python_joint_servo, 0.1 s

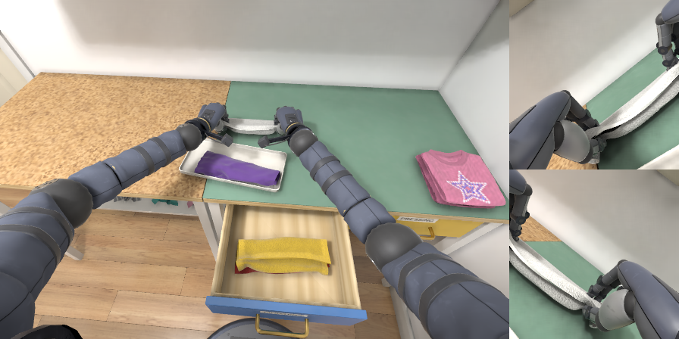R joints 43 3 -40 55 -9 -25 42, 761 -19 835, 52 15 -84, 82 18 54, 6, tips 16 33 124, 21 55 126, 4 54 127, -13 48 122, -28 49 109. L joints 53 28 -68 63 -5 -18 72, 761 162 834, 52 -15 -84, -82 18 -54, 6, tips 15 -30 125, 19 -51 126, 3 -50 126, -12 -47 122, -28 -49 110. Torso joints 696. Base. Head 5 52. Camera 125 7 1400, 61 5 -79, 9 -100 0
right.servo_j([0.745, 0.054, -0.705, 0.966, -0.166, -0.435, 0.739])
right.gripper.move(0.006)
right.move_thumb(0.016, 0.033, 0.124)
right.move_index(0.021, 0.055, 0.126)
right.move_middle(0.004, 0.054, 0.127)
right.move_ring(-0.013, 0.048, 0.122)
right.move_little(-0.028, 0.049, 0.109)
left.servo_j([0.917, 0.495, -1.195, 1.093, -0.092, -0.319, 1.260])
left.gripper.move(0.006)
left.move_thumb(0.015, -0.030, 0.125)
left.move_index(0.019, -0.051, 0.126)
left.move_middle(0.003, -0.050, 0.126)
left.move_ring(-0.012, -0.047, 0.122)
left.move_little(-0.028, -0.049, 0.110)
torso.move(0.696)
base.move(0.000, 0.000, 0.000)
head.move(0.086, 0.906)

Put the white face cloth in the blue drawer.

right.servo_j([0.749, 0.064, -0.710, 0.991, -0.147, -0.457, 0.731])
right.gripper.move(0.000)
right.move_thumb(0.017, 0.055, 0.117)
right.move_index(0.020, 0.040, 0.120)
right.move_middle(0.005, 0.045, 0.122)
right.move_ring(-0.012, 0.047, 0.122)
left.servo_j([0.949, 0.513, -1.239, 1.112, -0.084, -0.333, 1.294])
left.gripper.move(0.000)
left.move_thumb(0.017, -0.054, 0.117)
left.move_index(0.019, -0.037, 0.120)
left.move_middle(0.005, -0.042, 0.122)
